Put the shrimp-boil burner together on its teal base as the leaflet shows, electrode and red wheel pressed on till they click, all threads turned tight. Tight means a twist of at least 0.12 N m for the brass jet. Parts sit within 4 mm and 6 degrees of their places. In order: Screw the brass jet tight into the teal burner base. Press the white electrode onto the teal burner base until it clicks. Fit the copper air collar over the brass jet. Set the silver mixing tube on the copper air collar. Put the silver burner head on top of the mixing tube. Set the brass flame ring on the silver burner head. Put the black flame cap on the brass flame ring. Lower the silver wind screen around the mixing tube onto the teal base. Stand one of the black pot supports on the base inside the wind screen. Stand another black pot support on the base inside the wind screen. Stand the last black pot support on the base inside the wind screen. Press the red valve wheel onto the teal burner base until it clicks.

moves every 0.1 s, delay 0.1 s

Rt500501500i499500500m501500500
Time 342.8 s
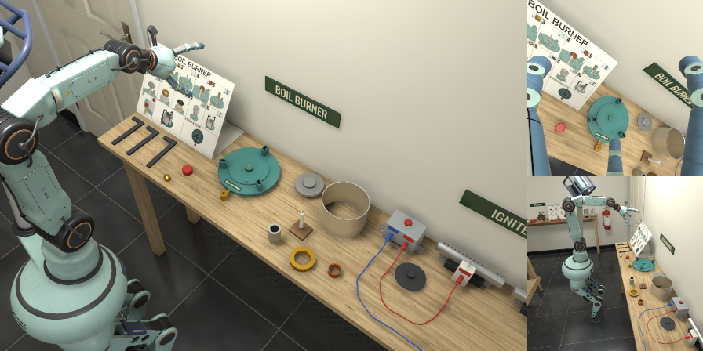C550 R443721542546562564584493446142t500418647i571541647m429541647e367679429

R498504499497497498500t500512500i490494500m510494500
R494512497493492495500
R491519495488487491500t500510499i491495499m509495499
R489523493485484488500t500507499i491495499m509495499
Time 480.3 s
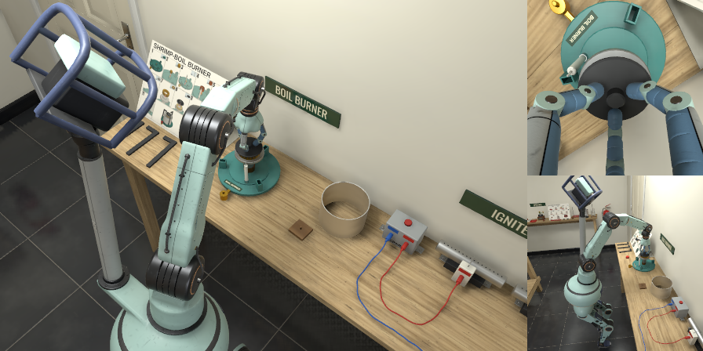C550 R490791532497600502533499595030t500477647i520512647m480511647e469698452

R500480499
R500482500
R500488500
hold
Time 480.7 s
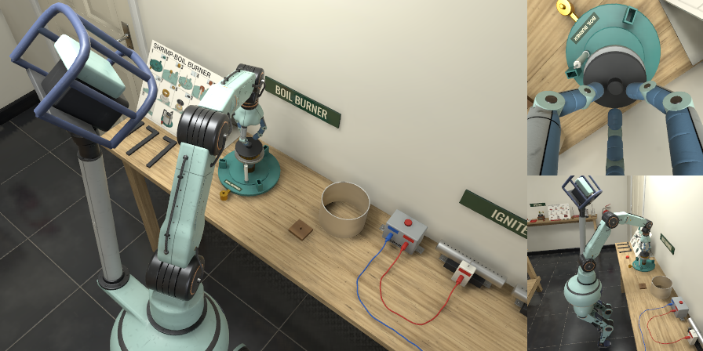C550 R490784532497600502533499594030t500477647i520512647m480511647e468696450

R500499500
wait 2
Rt500496501i504502501m496503501
Rt500474504i523513504m477514504
Rt500443498i551529499m449529499
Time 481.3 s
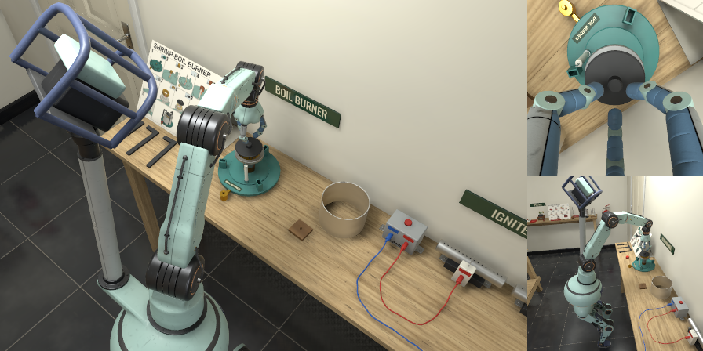C550 R490783532497600502533499594035t500474648i522513648m478513647e468696450

Rt500430484i565537484m435537484
Rt500443476i553531477m447531477
Rt500471482
Rt500488492
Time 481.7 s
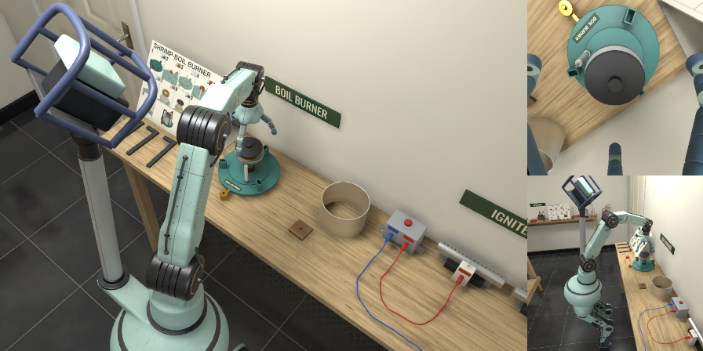C550 R490783532497600502533499594142t500402636i588551635m412551635e468696450

Rt500489492
Rt500491492
Rt500498497
hold
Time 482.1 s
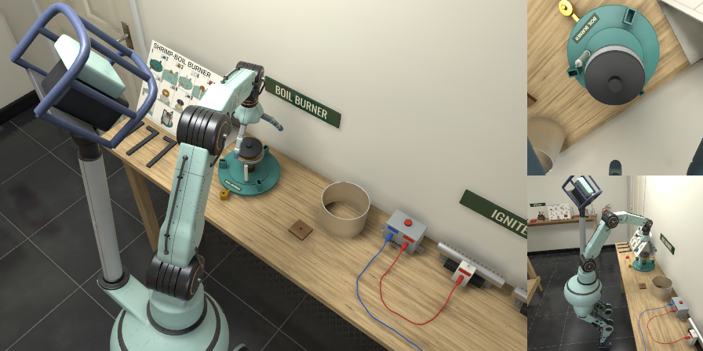C550 R490783532497600502533499594142t500391627i595555629m406555630e468696450

R503497498502500499500t500512510i489493508m511493508
R509493494505501498500
R517488487510503496500t500508506i489494508m510494507
R526483480517505493500t500506504i497498502m503498502
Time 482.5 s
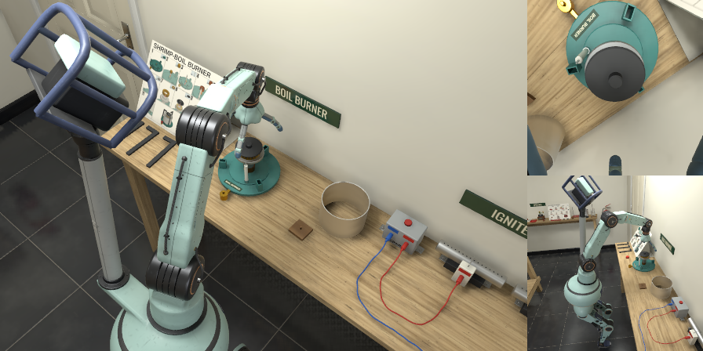C550 R493781530499600507534494594142t500401636i586549636m415549636e467692444

R532480475521506490500t500503502i497498502m503498502
R537479473523506488500t500510505i487492507m513492507
R539481472521507486500t500503502i494496504m506497504
R541485471518508486500t500512505i482490508m517490507
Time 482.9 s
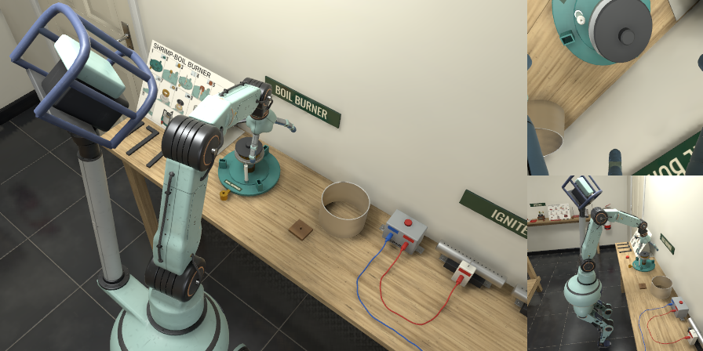C550 R508773521515592537538460583142t500408640i577544641m423544641e462683422

R543489471514508487500t500496499i506504497m493504497
R545494471508508489500t500495498
R545499472502507492500
R546504472497507496500
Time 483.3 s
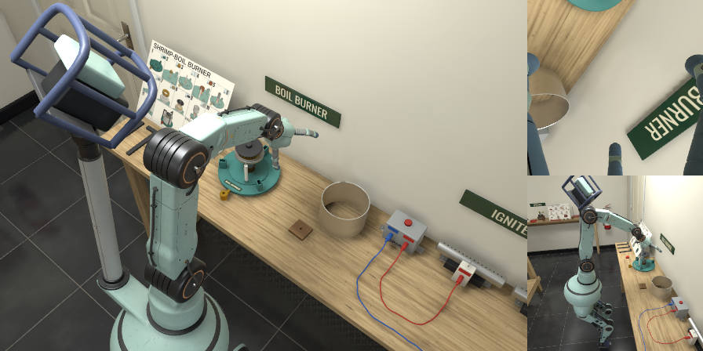C550 R527768508535580549538440570142t500407640i579546641m420546641e459681414

R545509473493508501500
R545513473488507505500
R545518475484506510500
R543523477482506514500
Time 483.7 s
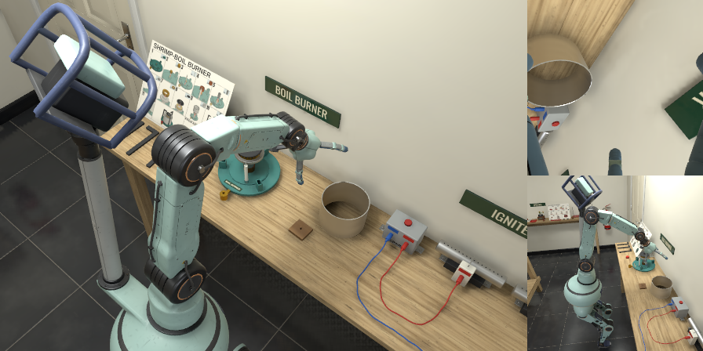C550 R547773496536586535546451573142t500405639i582547639m418547639e468684421

R540526478482505517500
R539527478483504519500
R533528482485504518500
R525528487489503515500
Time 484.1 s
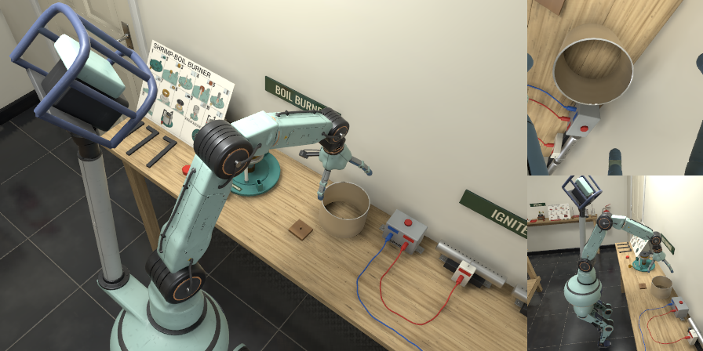C550 R563784485513599510560485578142t500405639i582547639m418547639e490696434

R515523491493501510500
R506516496496500504500
R501510499
R500504500500500500500
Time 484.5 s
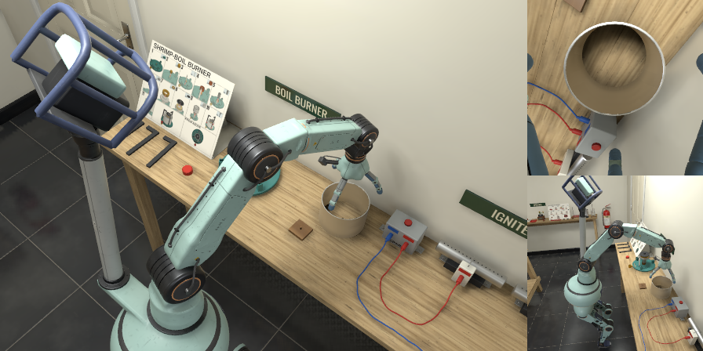C550 R569793482500600500563500578142t500405639i582547639m418547639e499704438

hold
hold
hold
R499505501
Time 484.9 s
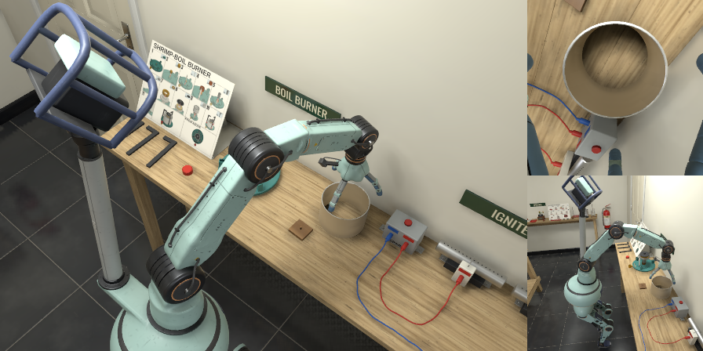C550 R569794482500600500563500578142t500405639i582547639m418547639e499704438

R499512501
R499520500
R499524499
R500524500
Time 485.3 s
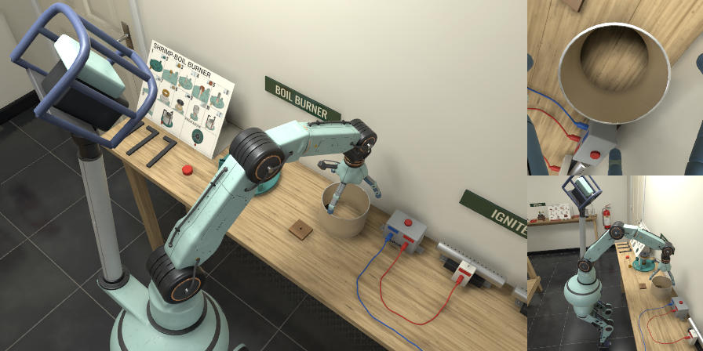C550 R568800482500600500563500578142t500405639i582547639m418547639e500706439

R500520500
R500514500
R500509500
hold
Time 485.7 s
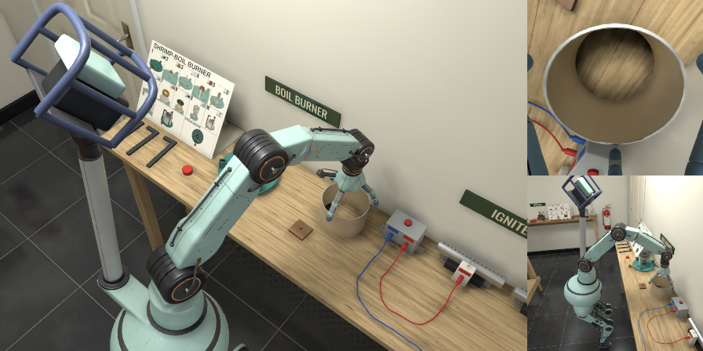C550 R568807482500600500563500578142t500405639i582547639m418547639e502708440

hold
R500500500
hold
Rt500508505i496497504m506496505
hold
Ri495497504m507496505
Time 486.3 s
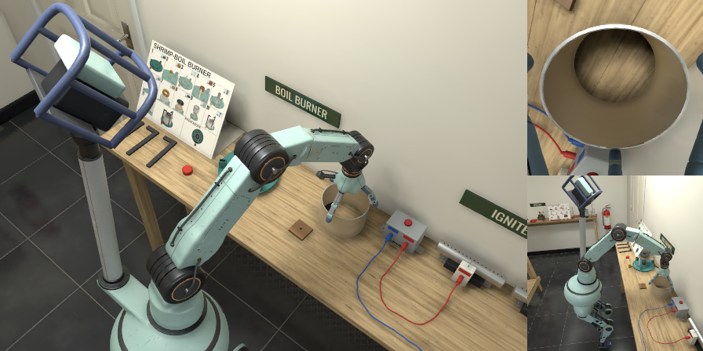C550 R568808482500600500563500578142t500409642i580546641m420546641e502708440

Rt500503502i493496504m508496504
Rt500502501i493496504m508496503
Rt500502501i494497503m503499501
Rt500503501i499500500m501500500
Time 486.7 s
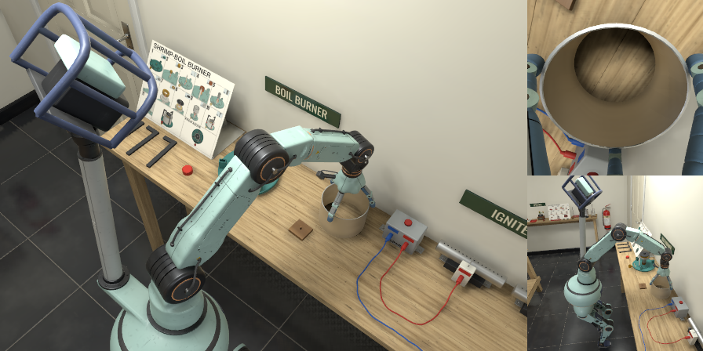C550 R568808482500600500563500578142t500415645i574542645m426543645e502708440

Ri492496503m506497503
Rt500514504i476487507m524486507
Rt500526506i460477507m540477507
Rt500531506i456475506m545475506
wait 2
R500493500
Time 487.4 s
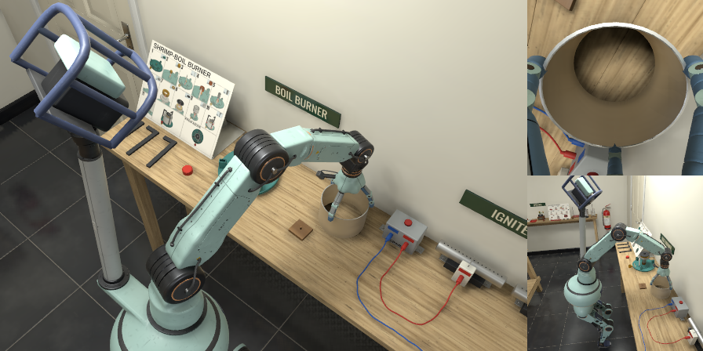C550 R568808482500600500563500578142t500417645i572541645m429541646e502708440

R498483501
R491472506
R482465512500499500500
R473463518500498500500
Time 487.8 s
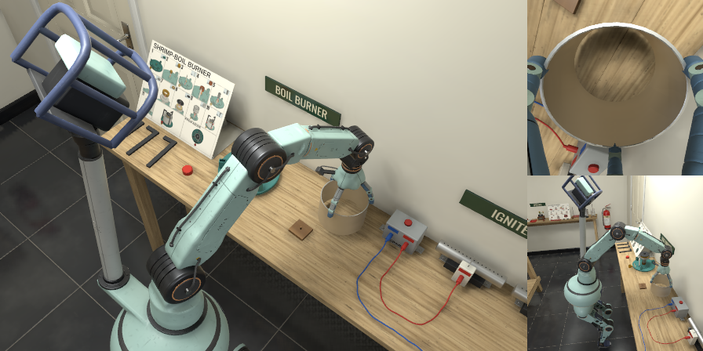C550 R566800484500600500563500578142t500418645i572541645m429541646e497703439

R467466521500498500500
R464469522500498500500
R464469523500497500500
R463470524501497500500
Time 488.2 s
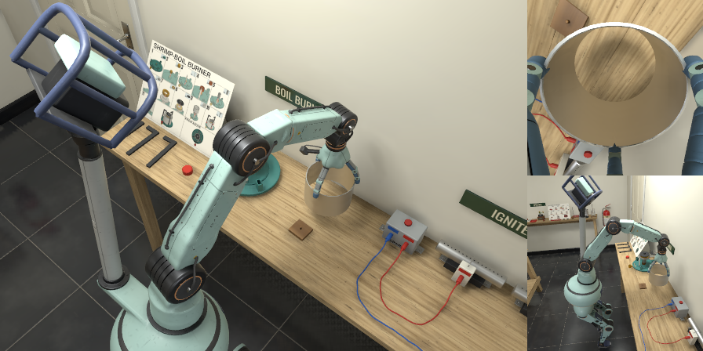C550 R551786493501600500560500580142t500418645i572541645m429540646e487697438

R463473524501497501500
R462474524500497501500
R461475525500497500500
R460477525501497500500
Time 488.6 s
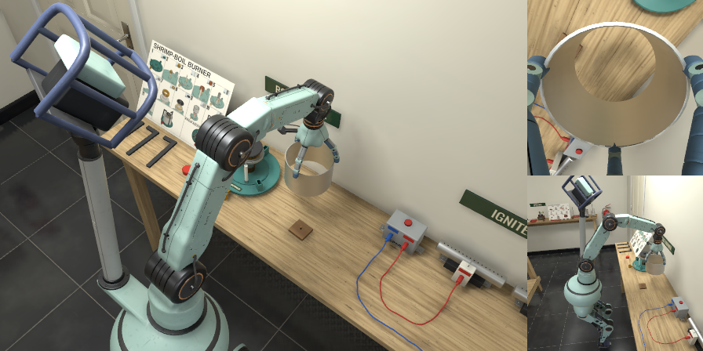C550 R535774504501600500556500583142t500418645i572541645m429540646e478693438

R460479525501497501500
R460480526500497501500
R459482527
R458484527500498501500
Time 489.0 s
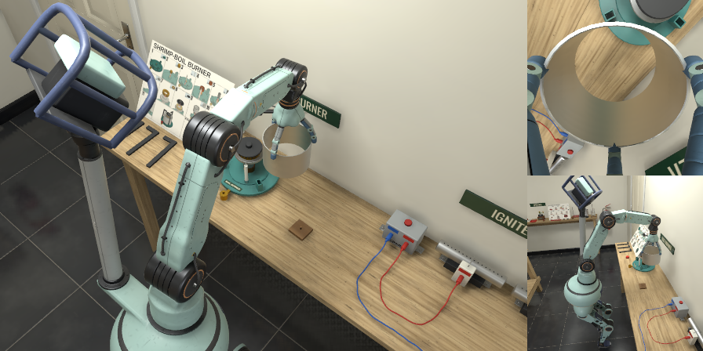C550 R517765515501600500553500585142t500417645i572541645m429540646e472692440

R457486527501497501500
R457489527501497500500
R459493526i457474506m543478505
R467502521500498501500
